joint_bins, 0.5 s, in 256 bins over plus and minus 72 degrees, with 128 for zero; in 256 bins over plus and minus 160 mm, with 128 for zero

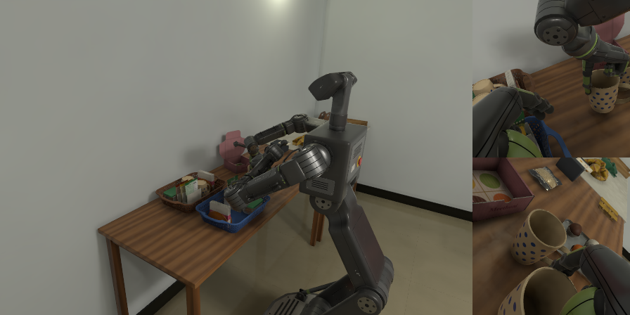R joints 87 33 -109 79 63 -94 133, 552 -298 111, 0 -1 -100, 14 -99 1, 76, tips 16 1 125, 24 95 127, 6 89 125, -10 41 58, -21 40 52. L joints 53 13 -73 121 16 -87 89, 398 -115 202, 8 -44 -90, -99 10 -13, 89, tips 15 4 125, 23 -100 126, 7 -100 125, -9 -40 66, -21 -39 59. Torso joints 459. Base. Camera -289 1166 830, 52 -78 -36, -83 -56 2

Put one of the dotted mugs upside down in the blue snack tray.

141 142 148 143 153 127 121 164 128 128 128 129 129 128 128 128 128 127 129 126 127 130 127 117 164 163 129 175 160 133 239 128 133 127 128 127 128 128 127 128 128 128 128 128 128 128 128 128 128 128
